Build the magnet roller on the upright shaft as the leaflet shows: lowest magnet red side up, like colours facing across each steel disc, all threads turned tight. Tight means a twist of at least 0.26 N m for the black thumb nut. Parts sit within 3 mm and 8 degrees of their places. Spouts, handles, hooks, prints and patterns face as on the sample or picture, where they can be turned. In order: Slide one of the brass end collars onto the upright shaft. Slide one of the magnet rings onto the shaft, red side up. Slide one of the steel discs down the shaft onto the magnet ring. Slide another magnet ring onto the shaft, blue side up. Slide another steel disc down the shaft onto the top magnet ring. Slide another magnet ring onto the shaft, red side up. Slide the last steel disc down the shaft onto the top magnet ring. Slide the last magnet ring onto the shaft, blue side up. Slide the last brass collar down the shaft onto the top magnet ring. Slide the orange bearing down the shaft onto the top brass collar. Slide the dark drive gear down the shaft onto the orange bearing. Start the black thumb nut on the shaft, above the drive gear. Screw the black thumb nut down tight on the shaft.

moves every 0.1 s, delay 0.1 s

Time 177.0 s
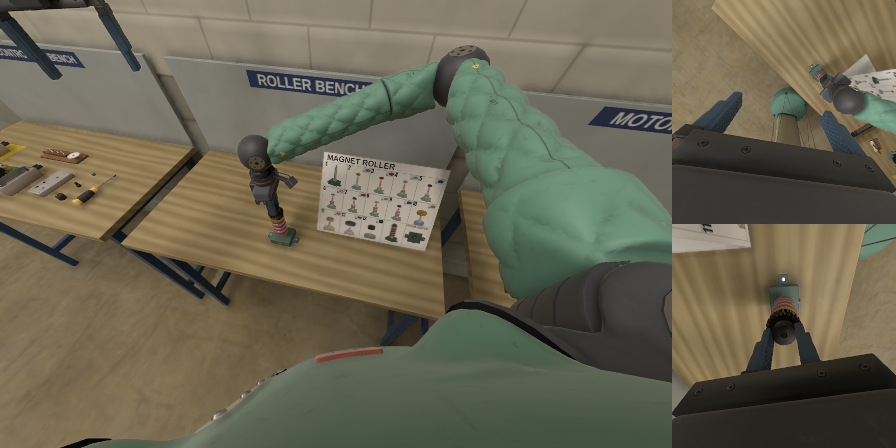C553 R449641374500600501494501400030e569550390 L396539364500600500595500531110e323504262 E482553

R501499499500540500500
R501499499500550501500
R501499499500552501500
R501499499500553501500
R501499499500553501500e498509499
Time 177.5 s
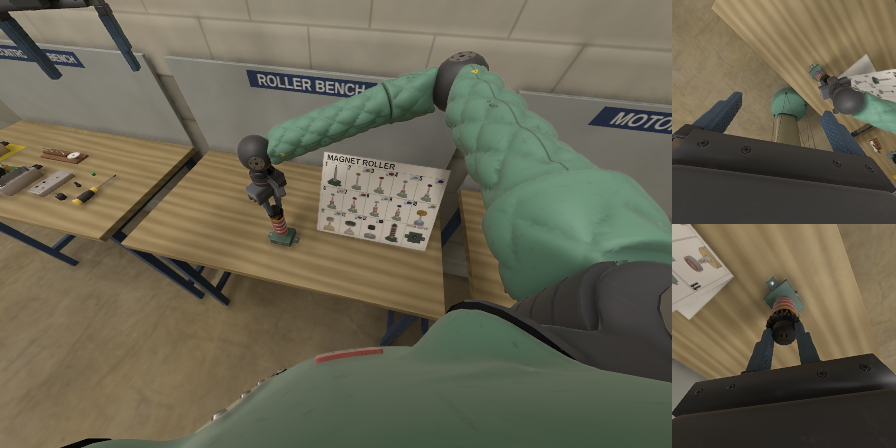C553 R449641373500600501428501431030e570554390 L396539364500600500595500531110e323504262 E482553

R501499499500553501500
R501499499500553501500
R501499499500553501500e501511500
R501499499500553501500
R501499499500552501500
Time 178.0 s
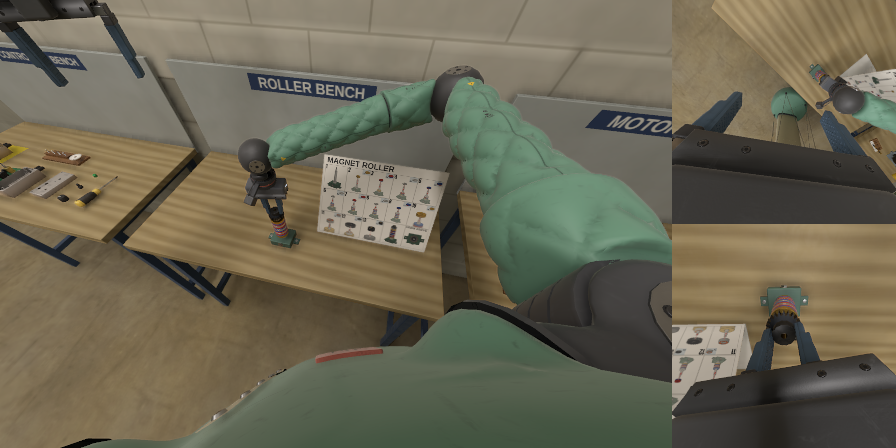C553 R449643373501600500402501520030e571558390 L396541364500600500595500531110e323505262 E482553

R501499499500552501500
R501499499500553501500
R502499499501553501500e500510499
R502499499501553501500
R502499499501552501500
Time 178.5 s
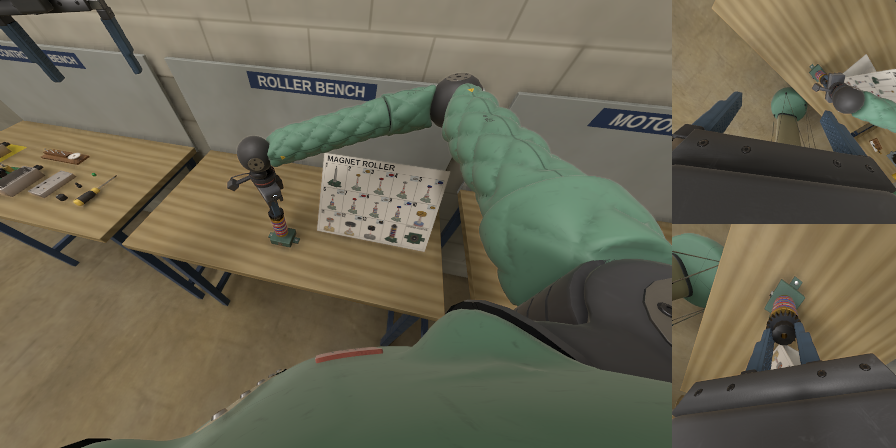C553 R449643373501600500461501592030e572563389 L396541364500600500595500531110e323504262 E482553

R502499499501552501500
R502499499501553501500e499510499
R502499499501552501500
R502499499501551500500
R502499499501552500500
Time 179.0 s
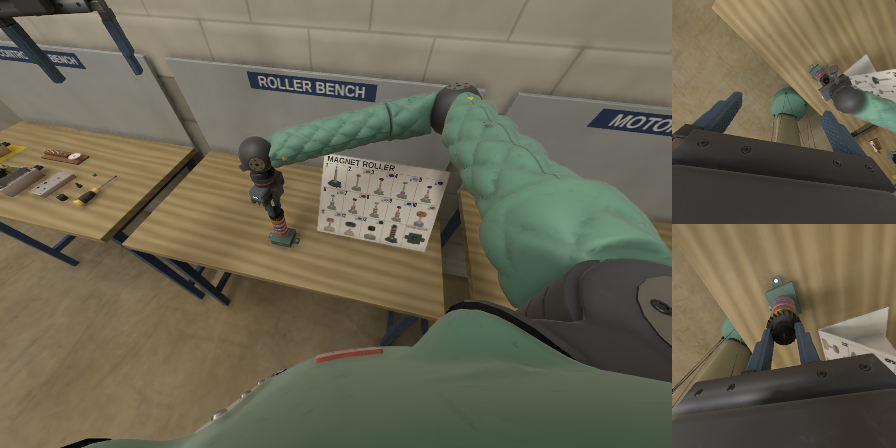C553 R449643373500600500553500585030e573569388 L396541364500600500595500531110e323504262 E482553

R502499499501552500500
R502499499501553500500e496513498
R502499498500553500500
R501499498500552500500
R501499498500553500500e496513498
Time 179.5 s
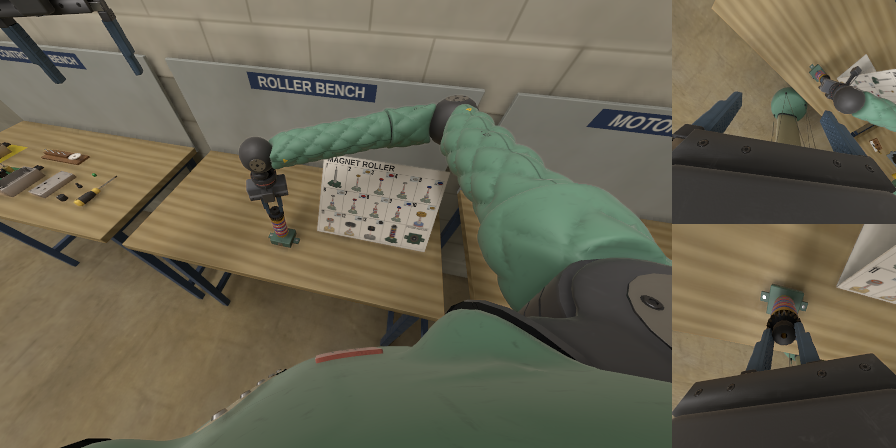C553 R449643374499600500600501505030e574575387 L396541364500600500595500531110e323505262 E482553

R501499498500553500500
R501499498500551500500
R501499498500552500500e497513498
R501499499500551500500
R501499499500534500500
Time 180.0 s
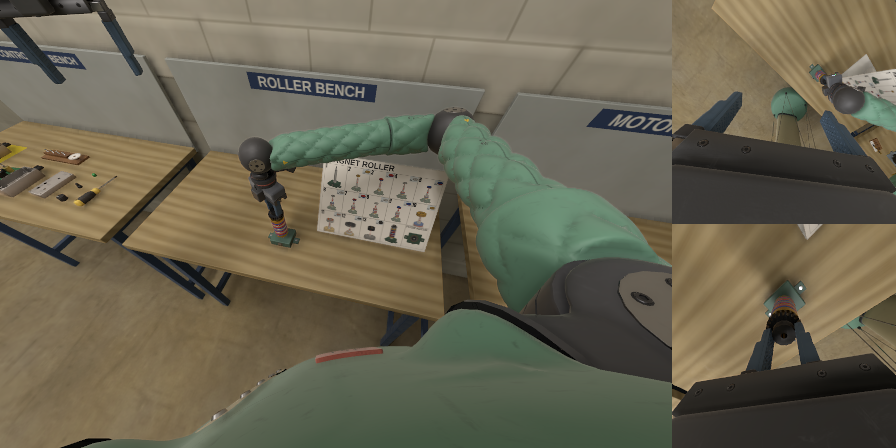C553 R449643374500600501562501421030e575581386 L396541364500600500595500531110e323505262 E482553

hold
hold
R501499499500500500500
R501499499500500500513
hold
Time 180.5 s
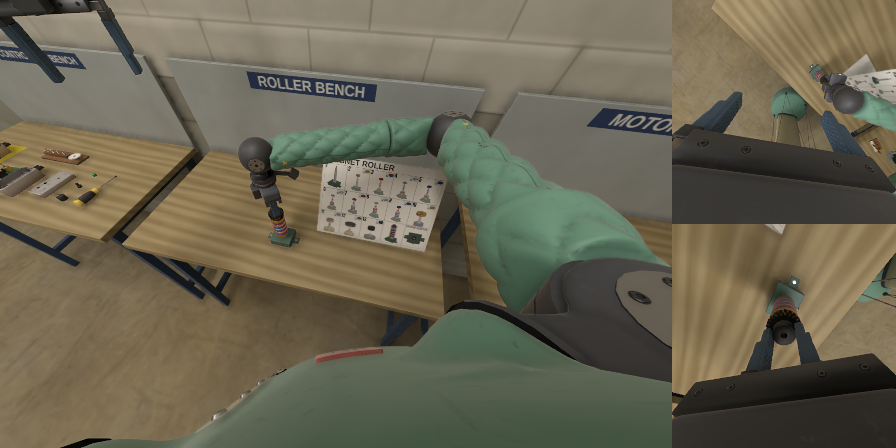C553 R449643374500600501544501410039e574582386 L396541364500600500595500531110e323504262 E482553

hold
R501498499
R501498499500498500500
R501498499500480500500
R502498499500458500500
R502498499500447500500e497488503
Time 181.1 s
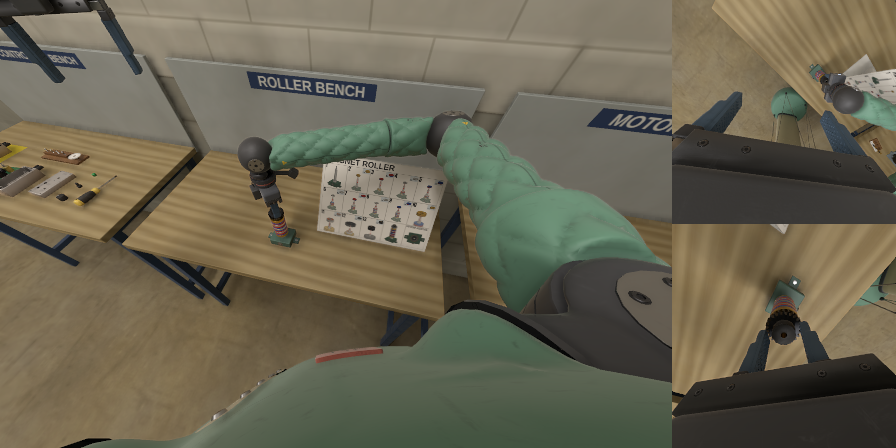C553 R449643374500600501562501421043e574580386 L396541364500600500595500531110e323504262 E482553

R502499499500445500500
R501499499500444500500
R501499499500443500500e496488503
R501498499500445500500
R501498500500444500500
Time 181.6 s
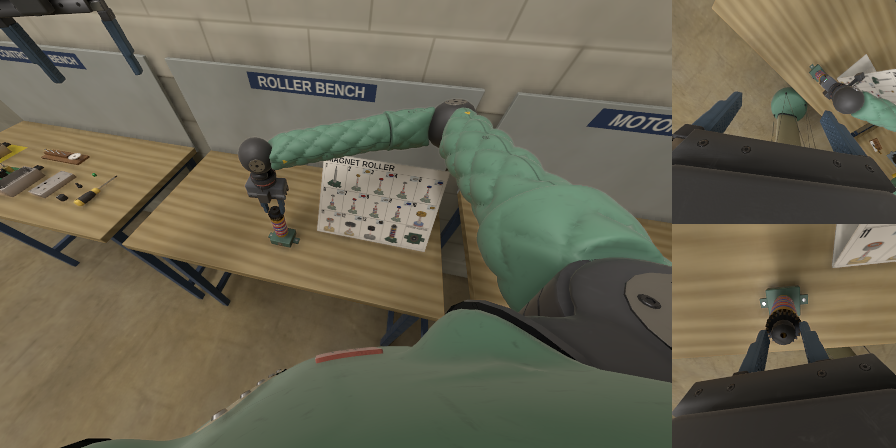C553 R449643374500600500599500511043e574572388 L396541364500600500595500531110e323504262 E482553

R502499499500443500500
R501498499501444500500e495491502
R501499499501444500500
R501498499500444500500
R502498499500444500500e496489502
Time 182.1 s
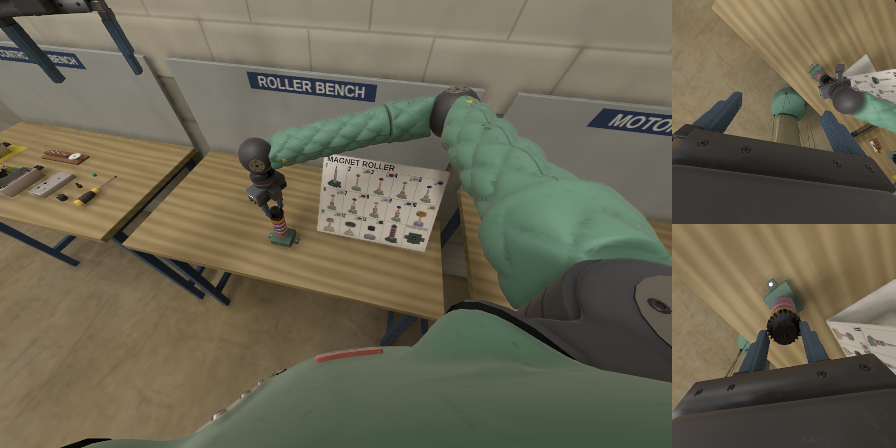C553 R449643373500600501542499591043e573567388 L396541364500600500595500531110e323505262 E482553

R502498499500443500500
R501499499500443500500
R501499500500444500500
R501499500500444500500
R502498499500444500500e494493501
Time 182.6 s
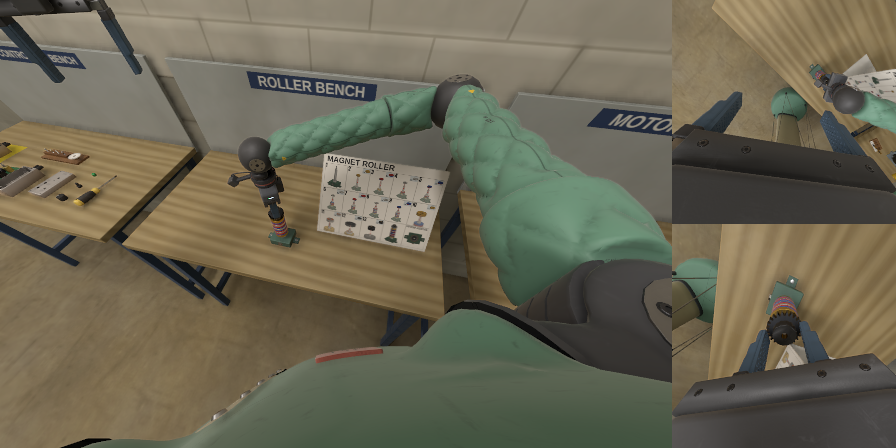C553 R449643374500600500444499583043e572562389 L396541364500600500595500531110e323504262 E482553

R502498499501443500500
R501498499501443500500
R501499499500444499500
R502499499500444499500e493494501
R502499499500443500500
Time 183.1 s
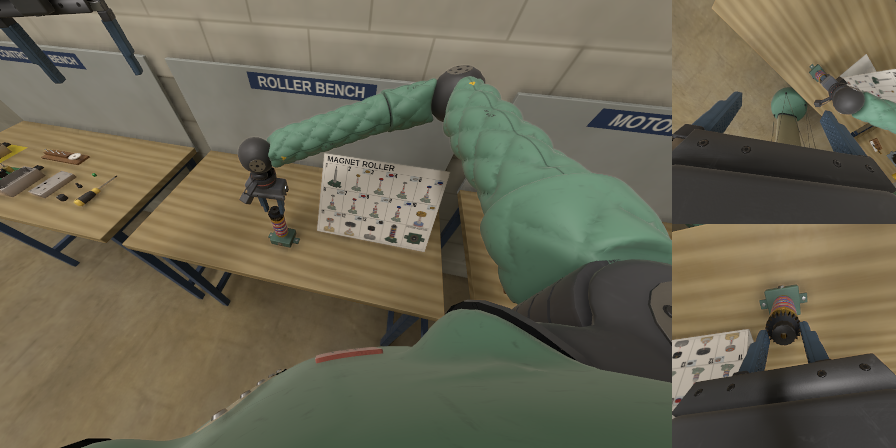C553 R449643374500600500400500494043e570557390 L396541364500600500595500531110e323505262 E482553

R501498499500444500500
R501499499500445500500e495494501
R501499499500444500500
R501498499500444500500
R501498499500447500500
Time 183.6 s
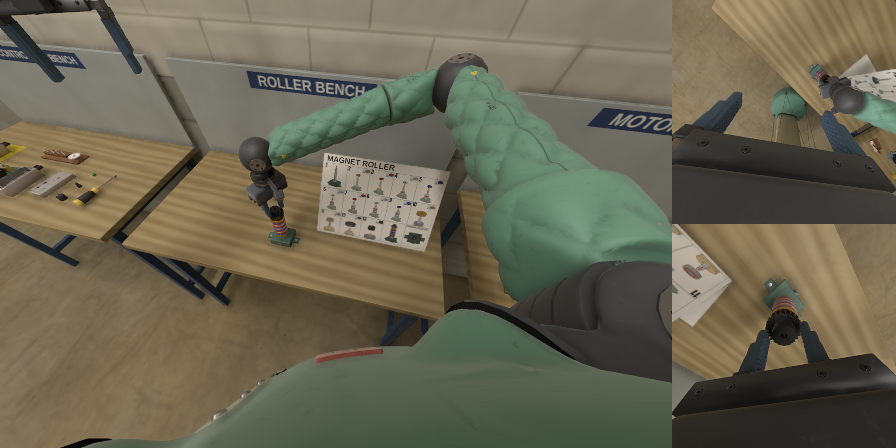C553 R449643373500600500453500412043e570552390 L396540364500600500595500531110e323504262 E482553

R501499499501464500500
R502499499501486500500
hold
R501498499500500500460
R501498499500500500460
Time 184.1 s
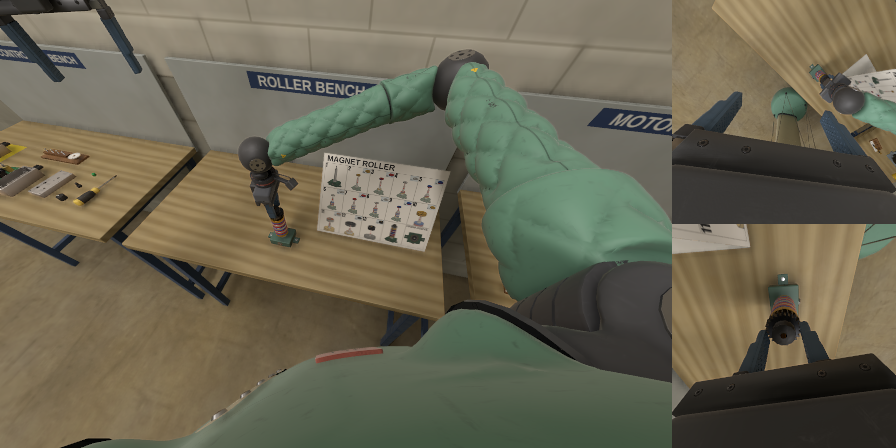C553 R449643373500600501494501400043e569552390 L396540364500600500595500531110e323504262 E482553

R501499499500500500460
R501499500500501500461
R501499499
hold
R501499499500502500500
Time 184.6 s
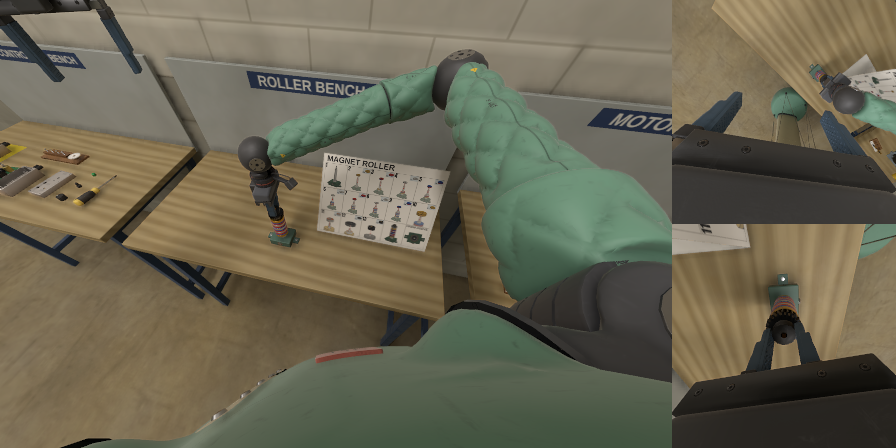C553 R449643374500600501493501400030e569552390 L396540364500600500595500531110e323504262 E482553

R501499499500520500500e496505500
R501499499500542500500 Le501502507
R501499499500553501500e498508500
R501499499500557501500
R501499499500556501500
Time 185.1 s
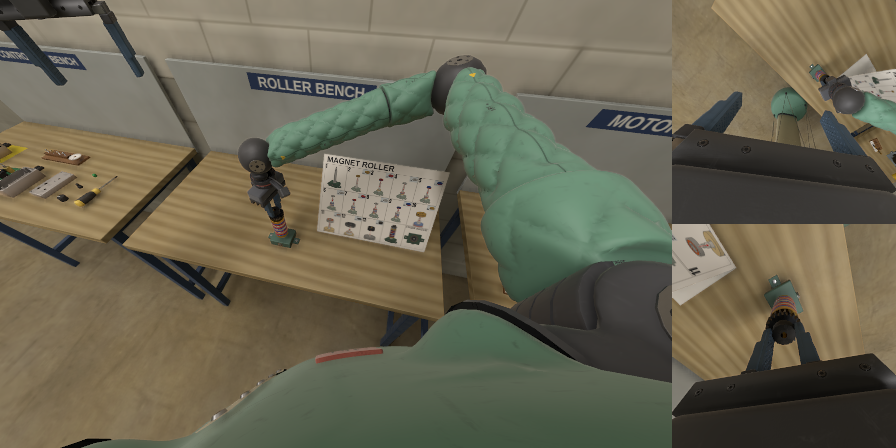C553 R449643374500600501438501422030e569554390 L395541364500600500595500531110e323505262 E482553

R501499499500556501500
R501499499500556501500e500509500
R501499499500556501500
R501499499500555501500
R501499499500556501500
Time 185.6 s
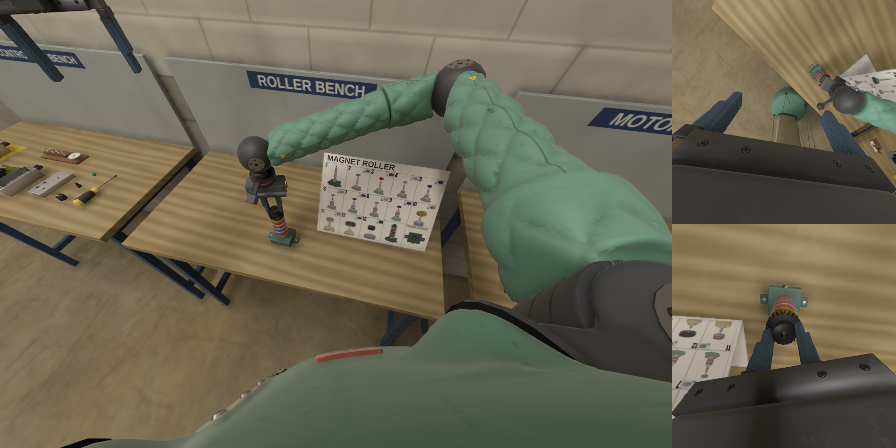C553 R449642374501600501401501513030e570557390 L396540364500600500595500531110e323504262 E482553

R501499499500556501500
R501499499500556501500e500511499
R501499499500555501500
R501499499501557501500
R501499499501556501500
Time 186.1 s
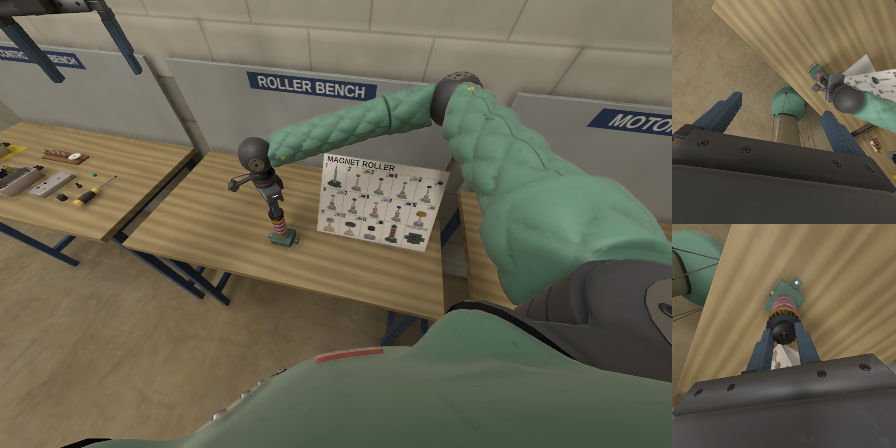C553 R449643373501600500459500591030e572563389 L396541364500600500595500531110e323505262 E482553

R501499499501556501500e501512499
R501499499501557501500
R501499499501556501500
R501499499501556501500
R501499499501555500500e497513498
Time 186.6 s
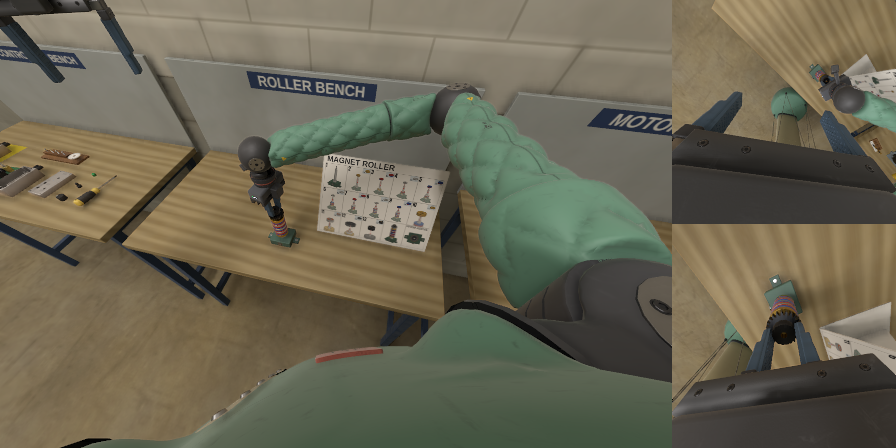C553 R449643373500600500558500581030e573569388 L396541364500600500595500531110e323505262 E482553

R501499499501556500500
R501499499501556500500
R501499499501557500500e497514498
R501499499501557500500
R501499499500556500500e497513498
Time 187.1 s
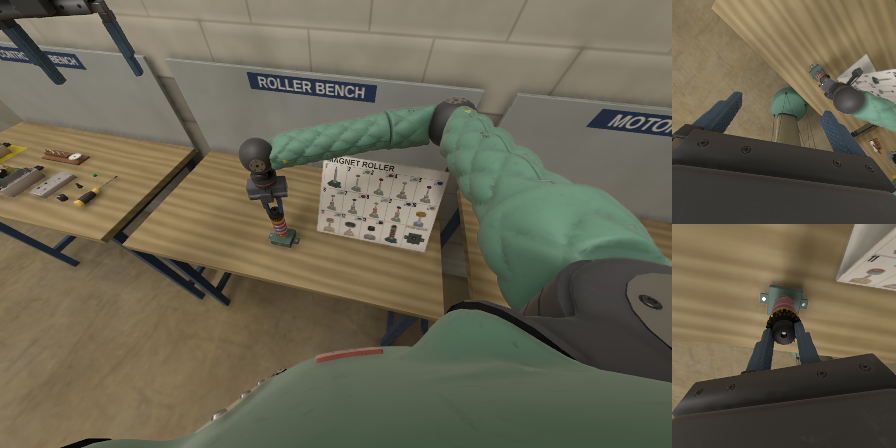C553 R449644373500600500600500493030e574576387 L396541364500600500595500531110e323505262 E482553

R501499499500556500500
R501499499500556500500
R501499499500553500500
R501499499500537500500e497510498
hold
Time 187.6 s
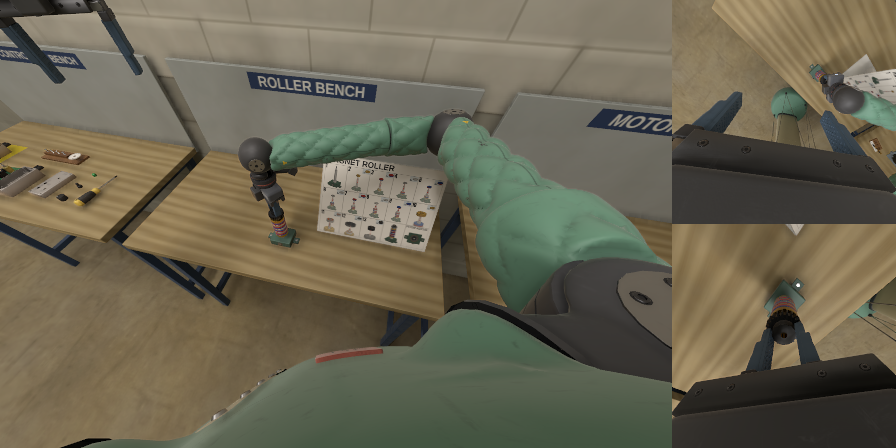C553 R449643374500600501550501413030e575582386 L396541364500600500595500531110e323505262 E482553

hold
R501499499500500500500
R501499499500500500513
hold
hold
hold
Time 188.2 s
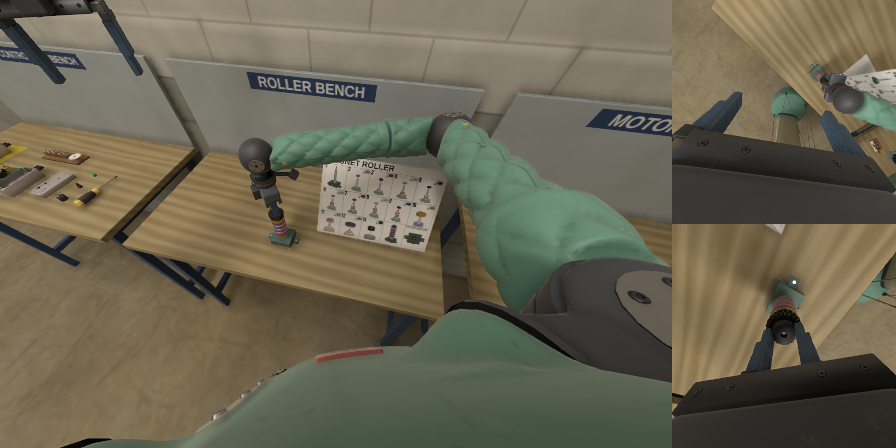C553 R449644374500600501545500411043e574582386 L396541364500600500595500531110e323505262 E482553

R502498499500498500500
R502498499500481500500
R501499499500460500500
R501499499500448500500
R502499499500446500500e496488503
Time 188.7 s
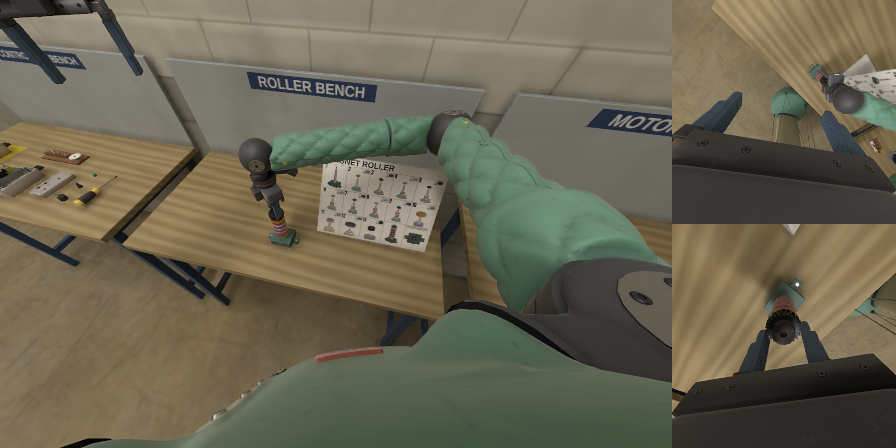C553 R449644373500600500575500434043e574579386 L396541364500600500595500531110e323505262 E482553

R502498500500447500500
R501498500500447500500
R501499499500446500500e495489503
R501498499500446500500
R501498499500447500500
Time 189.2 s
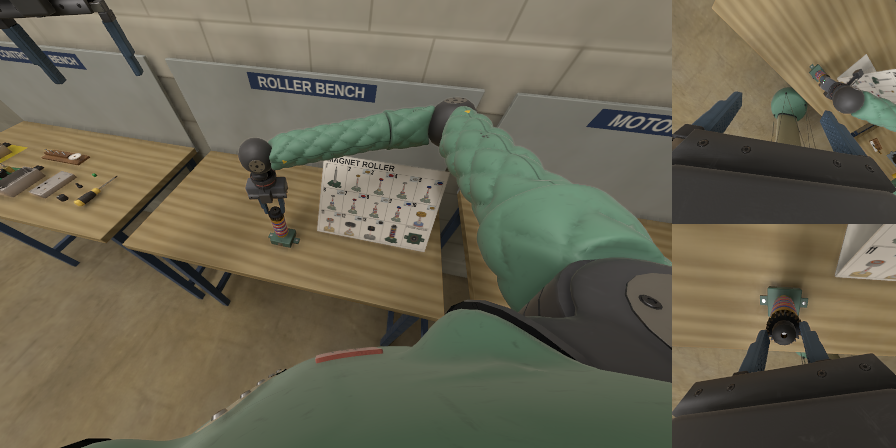C553 R449644374500600500597500525043e573571388 L396541364500600500595500531110e323505262 E482553

R501498499500446500500
R502499499500446500500e496491502
R502499499500447500500
R501498499500447500500
R501498499500447500500
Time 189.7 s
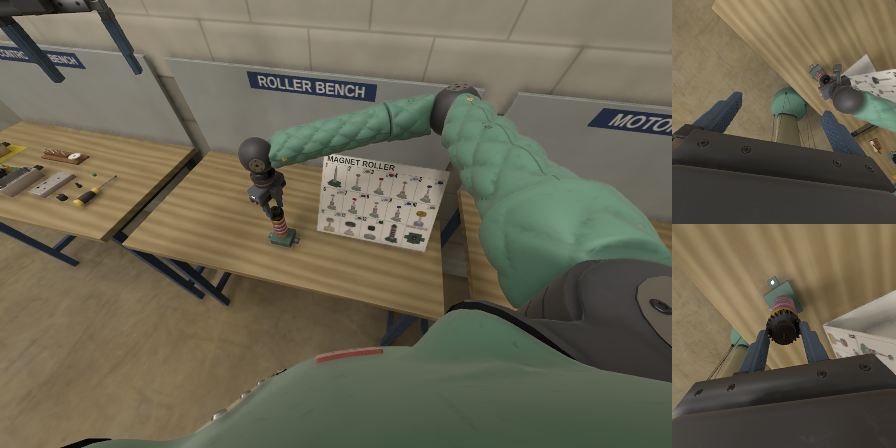C553 R449643374500600500533500594043e572566389 L396541364500600500595500531110e323505262 E482553

R501499499500446500500e495490502
R502499499500447500500
R501498500500446500500
R502498499500447500500
R502499499500446500500
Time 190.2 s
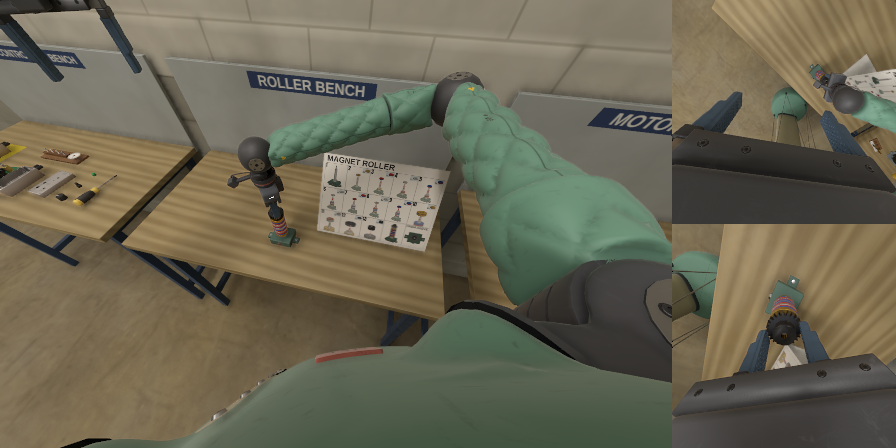C553 R449643374500600500440500580043e571560389 L396540364500600500595500531110e323504262 E482553

R502499499500446500500e495492501
R501498499500446500500
R501498499500447500500
R501499499500447500500
R501498500500450500500
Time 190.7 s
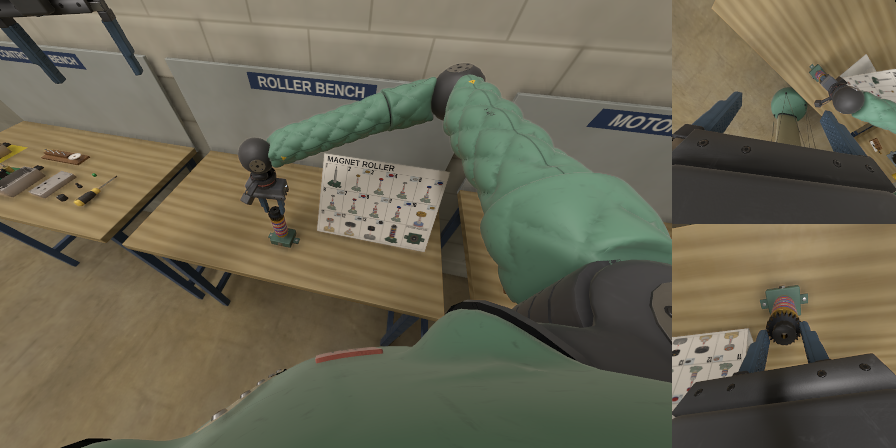C553 R449644373500600500400500493043e571557390 L396541364500600500595500531110e323505262 E482553

R501499500500467500500
R501499499500487500500
hold
R502498499500500500460
R502499499500500500460
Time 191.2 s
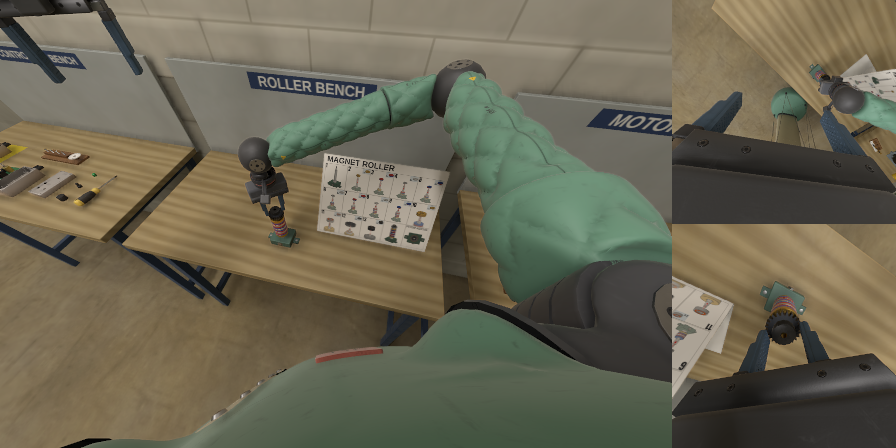C553 R449643373500600500411500455043e570556390 L396541364500600500595500531110e323505262 E482553

R501499499500500500460
R501499499500500500463
R501499499500503501500
R501499499500519501500e496503500
R501499499500539500500
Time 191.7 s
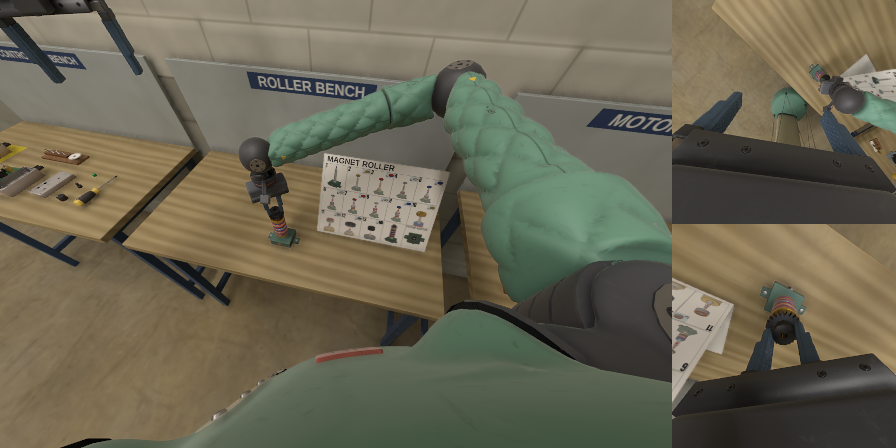C553 R449643374500600500406500465030e570556390 L396541364500600500595500531110e323505262 E482553

R501499499500550500500
R501499499500551501500
R501499499500552501500
R501499499500552500500e498509500
R501499499500552501500
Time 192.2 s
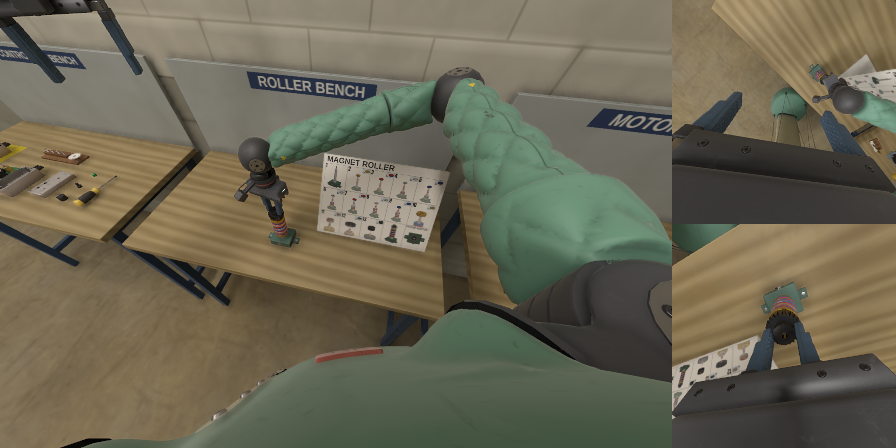C553 R449643373500600500416500555030e571559389 L396540364500600500595500531110e323505262 E482553

R501499499500552501500
R501499499500552501500
R501499499500553501500
R501499499500552501500
R501499499500552501500e500509499
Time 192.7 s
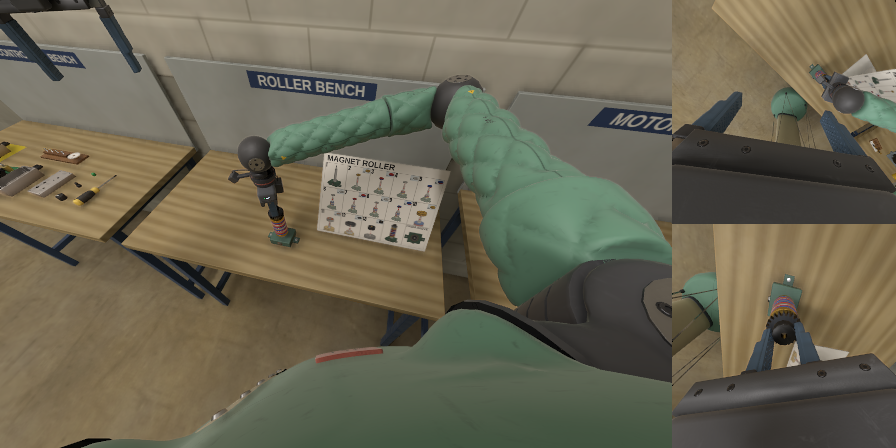C553 R449643373500600500496500600030e572564389 L396540364500600500595500531110e323504262 E482553

R501499499500552501500
R501499499500553501500
R501499499500552501500
R501499499500553500500
R501499499500551500500
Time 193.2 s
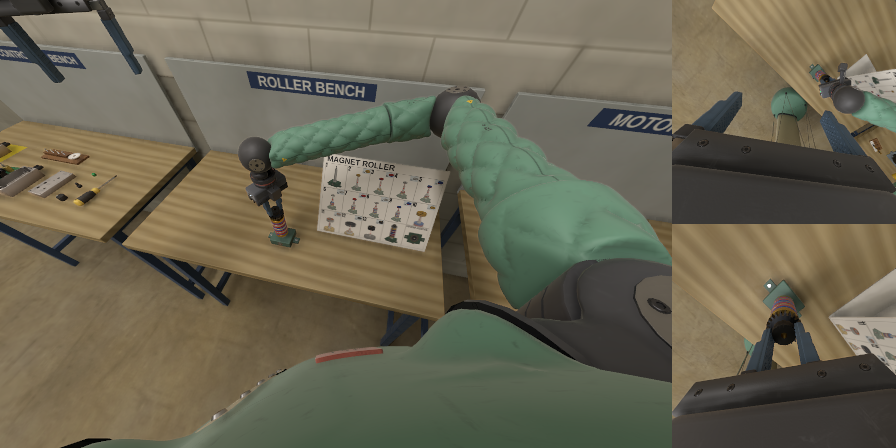C553 R449643374500600500579500561030e573570388 L396541364500600500595500531110e323505262 E482553

R501499499500552501500e499512498
R501499499500552501500
R501499499500553500500
R501499499500553500500
R501499499500553501500
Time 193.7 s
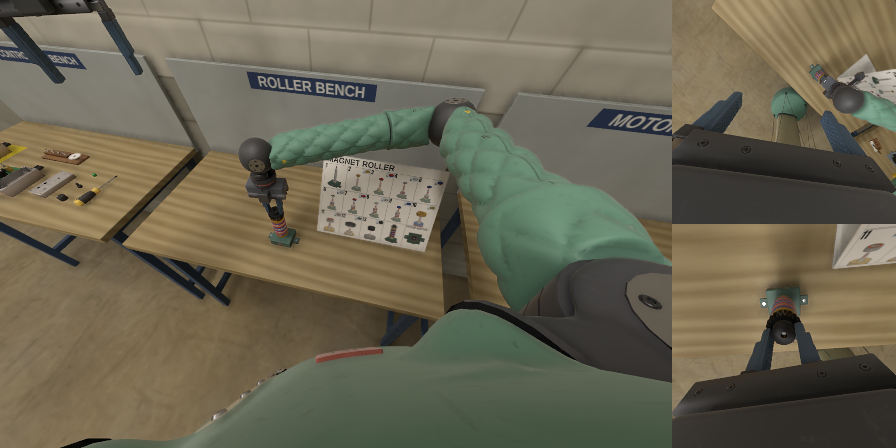C553 R449644373500600500596500474032e574576387 L396541364500600500595500531110e323505262 E482553

R501499499500536501500
R501499499500515500500
hold
R501499499500504500500
hold
R502499499500504500530
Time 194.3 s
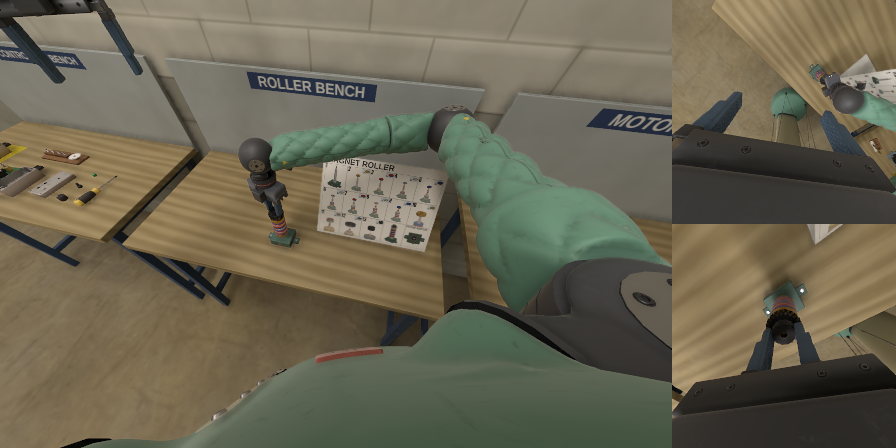C553 R449644373500600500585500447030e574578386 L396541364500600500595500531110e323505262 E482553

Re497498501
hold
hold
R501498499500501500540
R501494499500500500540
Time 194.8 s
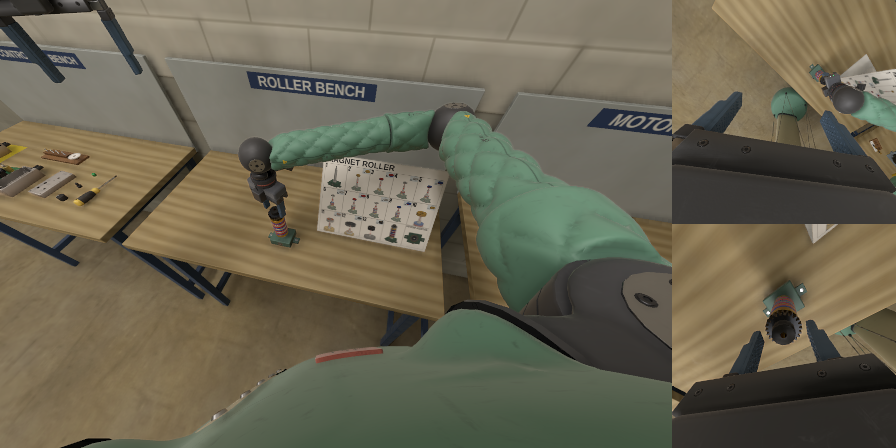C553 R449643373500600500583500444081e574577387 L396541364500600500595500531110e323505262 E482553

R501487499500500500529
R501478499
R501470499
R502463499
R502460499
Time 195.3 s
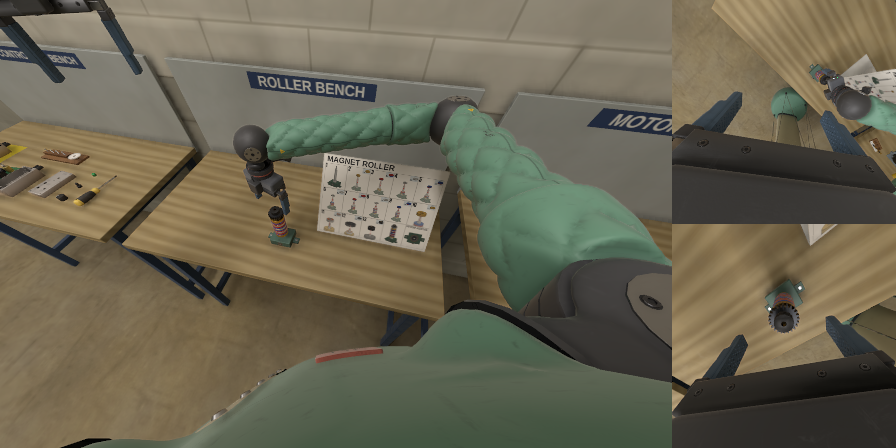C553 R449631373500600500583500444110e574571388 L396541364500600500595500531110e323505262 E482553

R501462499
R501467500
R501476499
R502483499
R502491499
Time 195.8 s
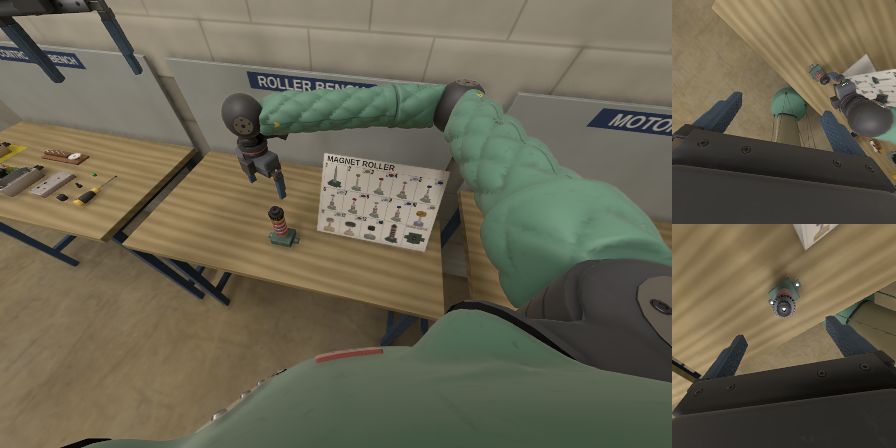C553 R449616373500600500583500444110e574564389 L396541364500600500595500531110e323505262 E482553

hold
hold
hold
hold
hold
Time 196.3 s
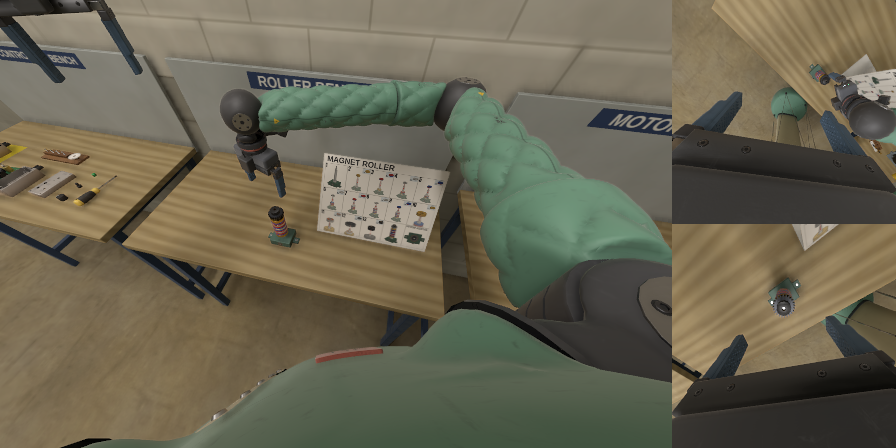C553 R449616373500600500583500444110e574564389 L396541364500600500595500531110e323505262 E482553

hold
hold
hold
hold
hold
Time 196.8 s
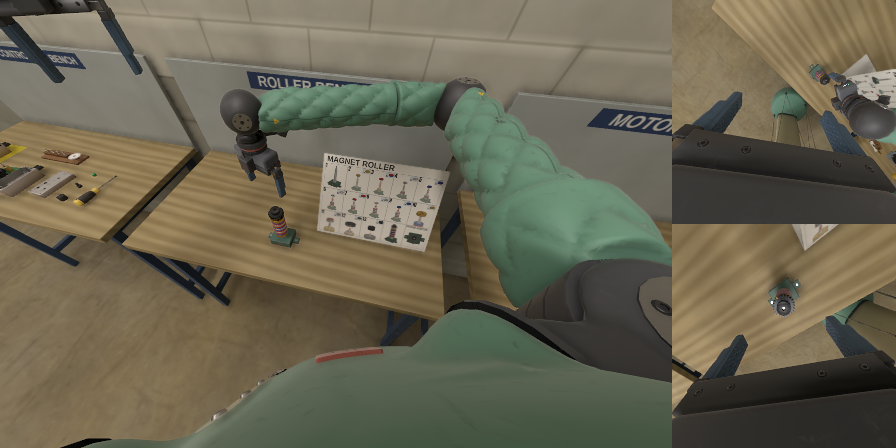C553 R449616373500600500583500444110e574564389 L396541364500600500595500531110e323505262 E482553

done
